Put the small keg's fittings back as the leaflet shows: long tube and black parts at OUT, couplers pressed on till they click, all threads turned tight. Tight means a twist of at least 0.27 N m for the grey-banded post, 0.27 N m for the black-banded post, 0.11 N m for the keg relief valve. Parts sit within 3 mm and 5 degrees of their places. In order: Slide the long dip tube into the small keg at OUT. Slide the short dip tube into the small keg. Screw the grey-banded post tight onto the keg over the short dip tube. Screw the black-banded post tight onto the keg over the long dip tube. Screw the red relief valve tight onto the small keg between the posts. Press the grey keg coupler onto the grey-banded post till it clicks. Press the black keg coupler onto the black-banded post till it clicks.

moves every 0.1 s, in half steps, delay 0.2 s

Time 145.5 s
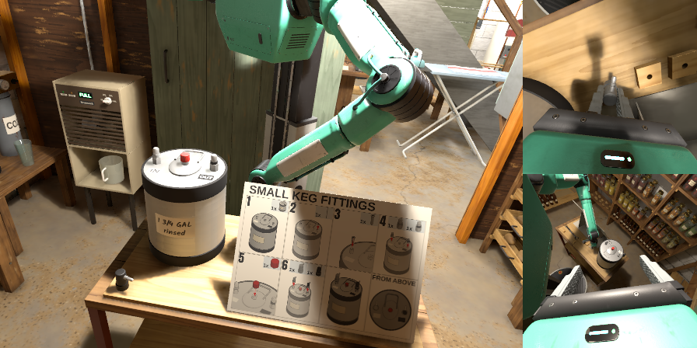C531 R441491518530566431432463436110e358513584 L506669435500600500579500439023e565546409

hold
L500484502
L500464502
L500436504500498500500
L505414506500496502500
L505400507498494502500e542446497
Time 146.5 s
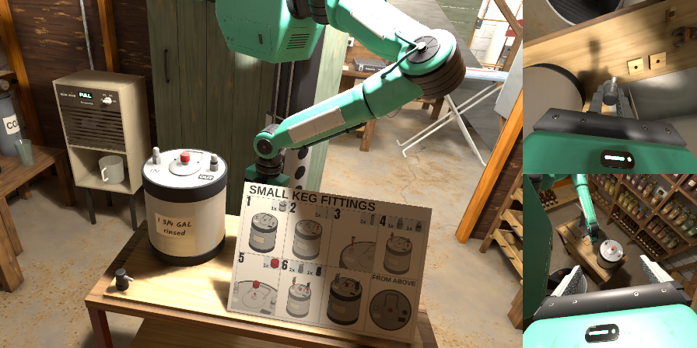C531 R441490518530566431432463436110e358513584 L507642436498600499583501444023e577533409

L485398508498490502500
L474400505500488502500
L462402502500486500500
L450408500500486500500
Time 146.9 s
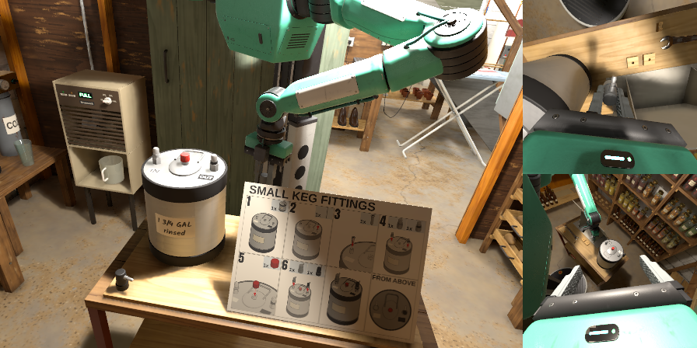C531 R441491518530566431432463436110e358513584 L505620437496600498587503450023e585524411

L440416501500486500500
L430424500500484500500e438486471
L423428499500484500500e424490470
L417436497502484498500e416496471
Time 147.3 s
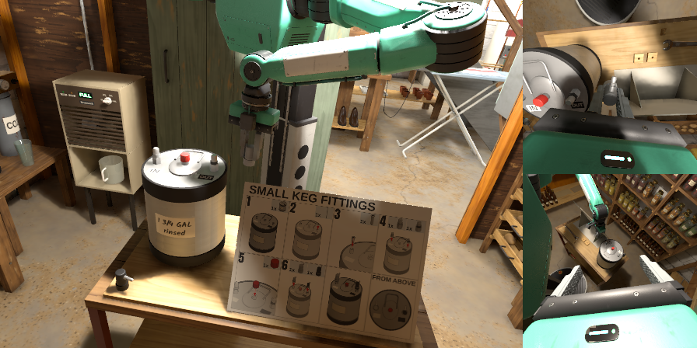C531 R441491518530566431432463436110e358513584 L493601437496600498592503460023e582521409

L413444500502484498500e408492472
L408456503500484500500
L402470505500484500500
L400488507502486498500
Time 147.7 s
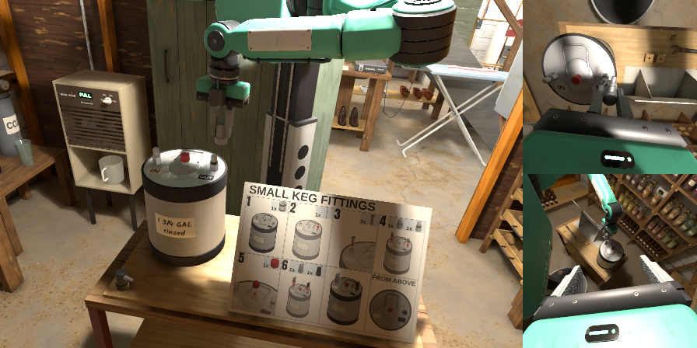C531 R441491518530566431432463436110e358513584 L474588436497600499596502472023e564519402

L398502510502488498500
L401514511500488500500
L407522513500488500500
L425530511500490500500
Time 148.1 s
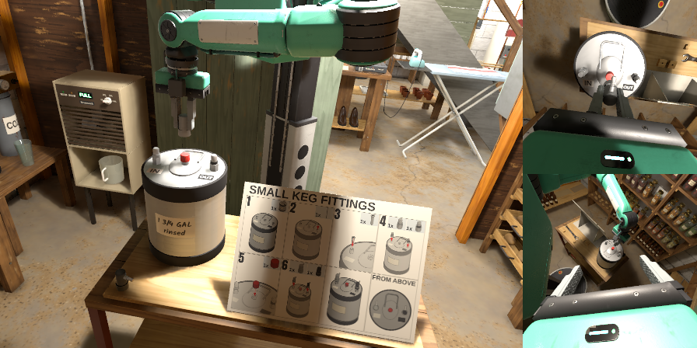C531 R441491518530566431432463436110e358513584 L452586437499600500598501482023e541520400

L445534508500494500500
L472532505500496500500
L494524501
L502512500
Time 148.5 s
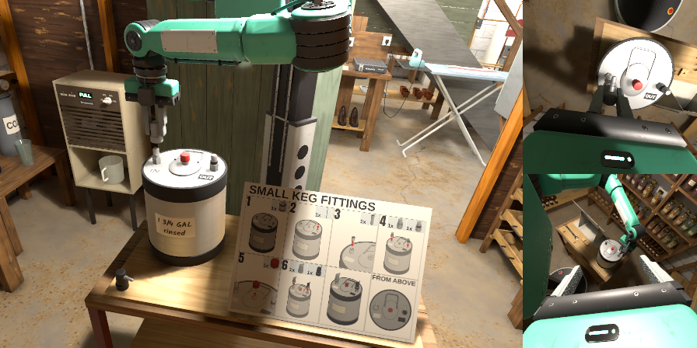C531 R440491518530566431432463436110e358513584 L437593439500600500599500489023e523524402

L504504502
hold
hold
hold
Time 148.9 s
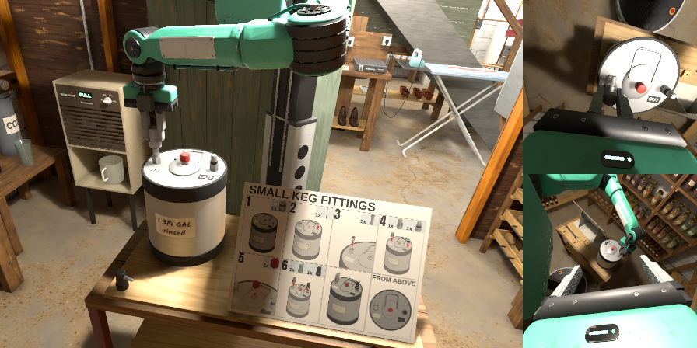C531 R441491518530566431432463436110e358513584 L436596439500600500599500490023e521526402

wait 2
L502498502500502500500
L500500502500504500500
L500506502
L500512502
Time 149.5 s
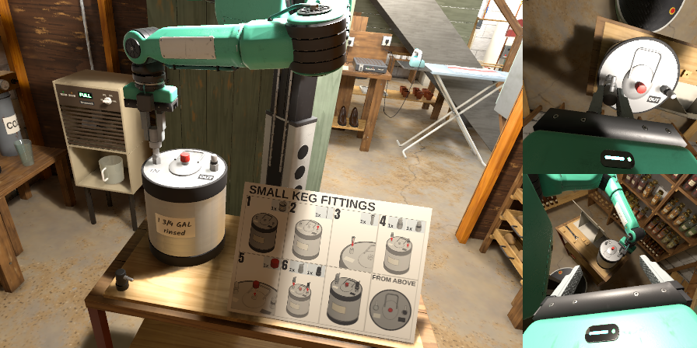C531 R441491518530566431432463436110e358513584 L436596439500600500599500489023e521526402

L502514502
L502512500
L502512500
L502514502
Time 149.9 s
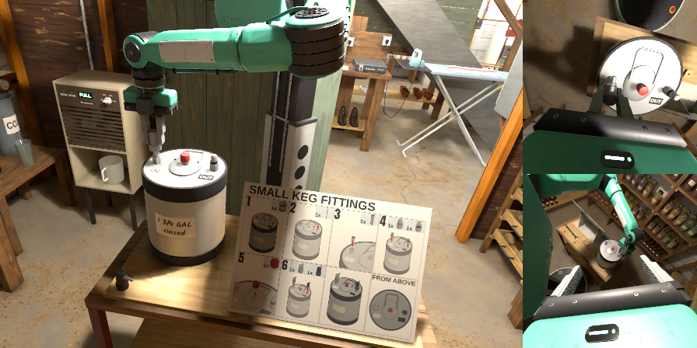C531 R441491518530566431432463436110e358513584 L436598439500600500599500488023e521527403

L502514502
L502512502
L502516502
L502520502
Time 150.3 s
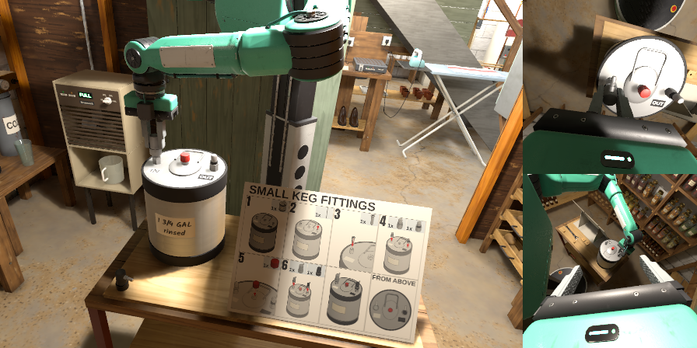C531 R441490518530566431432463436110e358513584 L436601439500600500599500488023e521529403

L502520502
L500522500
hold
hold
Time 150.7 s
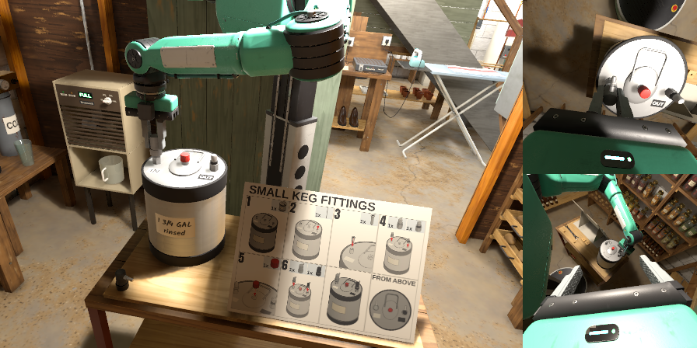C531 R441490518530566431432463436110e358513584 L436601439500600499599500488023e521529403

hold
L502516502
L502510502
L500502502
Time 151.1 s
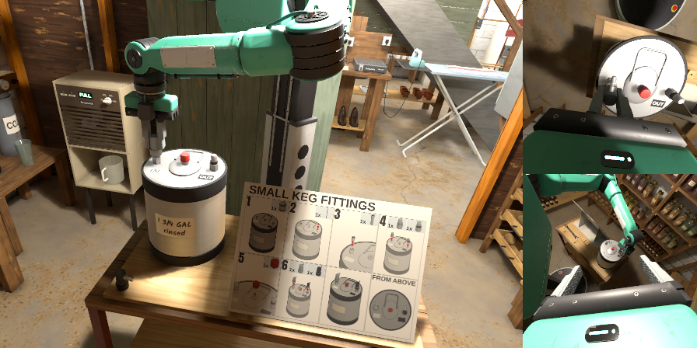C531 R441491518530566431432463436110e358514584 L436601439500600499599500488023e521529403

L500496502
L500492502e500490498
L500490502
hold
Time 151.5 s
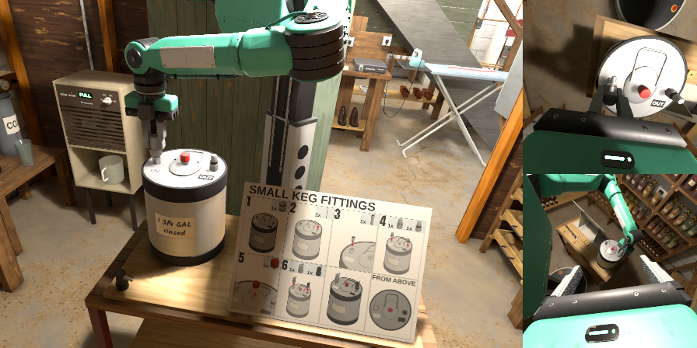C531 R441491518530566431432463436110e358514584 L436601439500600500599500488023e521529403

hold
L502498502500500500500
hold
hold
hold
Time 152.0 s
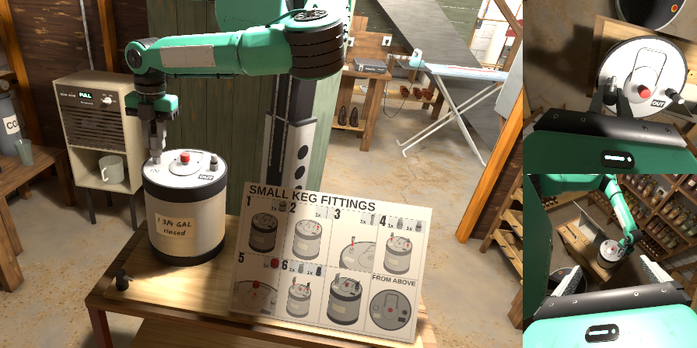C531 R441490518530566431432463436110e358513584 L436601439500600500599500488023e521528403

L502498502500500500523
hold
hold
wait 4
L502498502
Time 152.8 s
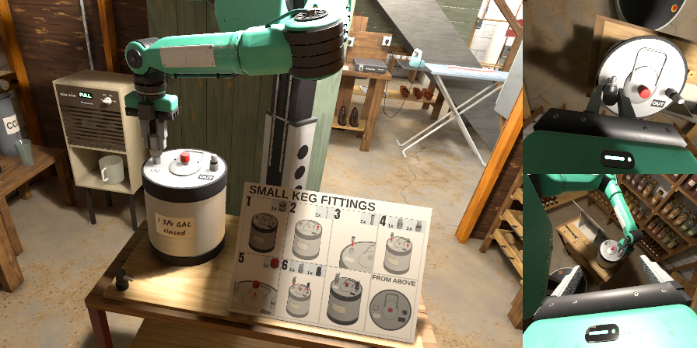C531 R441491518530566431432463436110e358513584 L436601439500600500599500488039e521528403

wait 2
L500480502
L498460496
L489446475497492506500
L480448450493484511500
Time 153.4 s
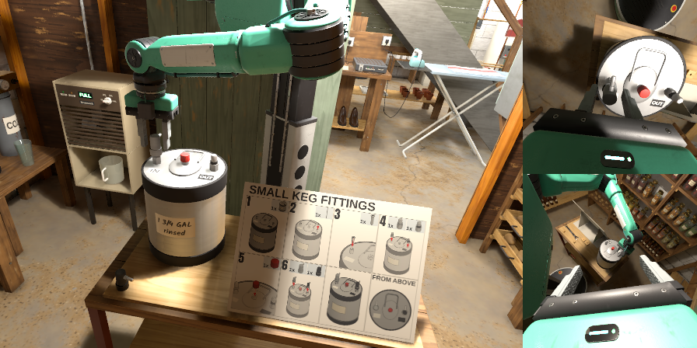C531 R441491518530566431432463436110e358513584 L436600439500600500599500488046e521527403

L469472427492476515500
L461502410490470519500
L461524406493466523500
L465538407497460523497
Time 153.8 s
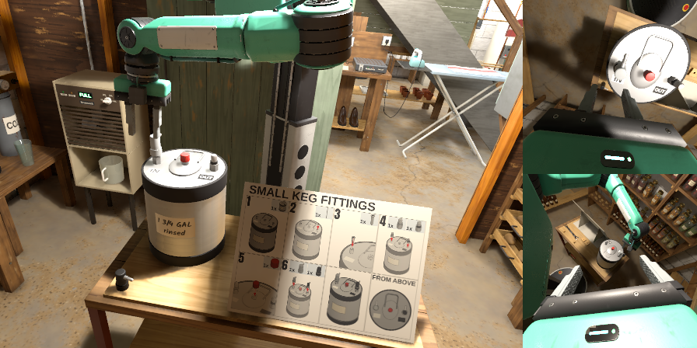C531 R441490518530565431432463436110e358513584 L432590429493600495600507499046e524523402

L472554417504454520500
L479564426510452519500
L484574433514452518500
L489582441518452516500
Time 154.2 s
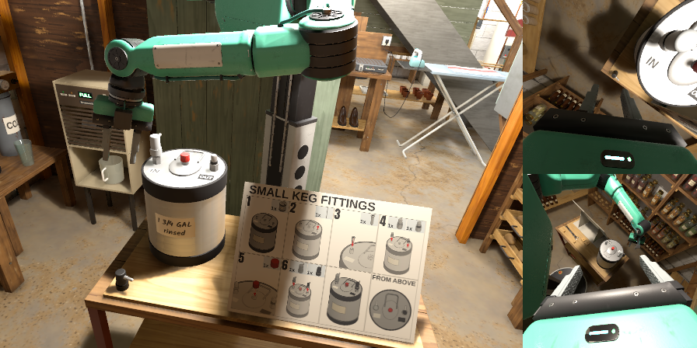C531 R441491518530566431432463436110e358513584 L424599409481598490594522528043e526529402

L496588450522450514500
L501592458523452511500
L507596469525456509500
L514598480527458505500e486552522
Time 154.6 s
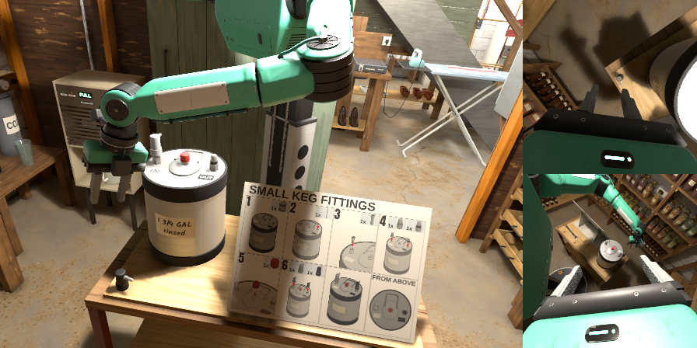C531 R441491518530566431432463436110e358513584 L421616395473596494574525562043e527539404

L521600494529462503500e487552524
L525598503528468501500
L521588508522476499500
L511570509514484500500
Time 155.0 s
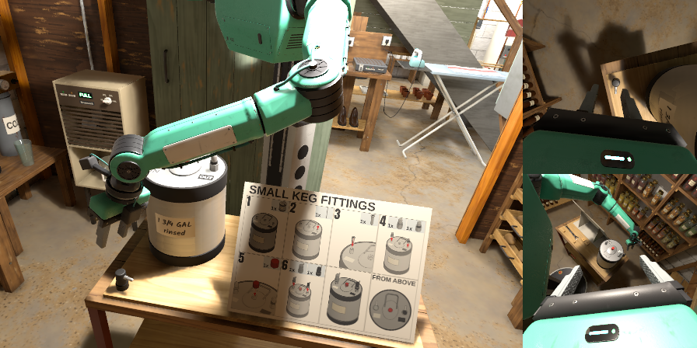C531 R441491518530566431432463436110e358513584 L424637390469595505550512586043e525550409

L503548508508492499500
L501528506502498500500
L498510504
hold
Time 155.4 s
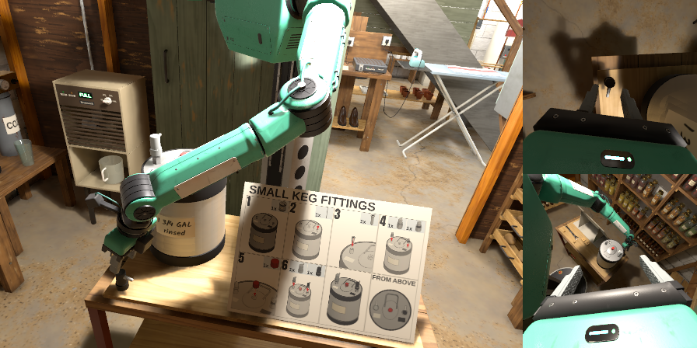C531 R441491518530566431432463436110e358513584 L426654391469594513538500592043e522559414

hold
hold
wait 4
L500498502
hold
